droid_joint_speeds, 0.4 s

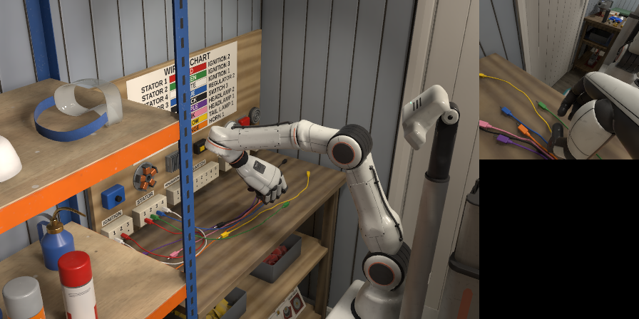R joints -4 18 89 -72 128 132, 534 -117 72, 19 -37 -91, -96 -28 -8, 5, tips 24 47 155, 25 86 157, 9 62 106, -14 57 93, -30 55 85. Torso joints 277. Base. Camera -291 1284 1011, 50 -74 -45, -83 -56 1

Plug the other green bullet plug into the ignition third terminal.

[0.27, 0.17, 0.03, 0.08, 0.05, 0.22, 0.96, 0.000, 0.000, 0.000, 0.000, 0.000, 0.000, 0.000, 0.000, 0.000, 0.000, 0.000, 0.000, 0.000, 0.000, 0.000, 0.000, 0.000, 0.000, 0.000]
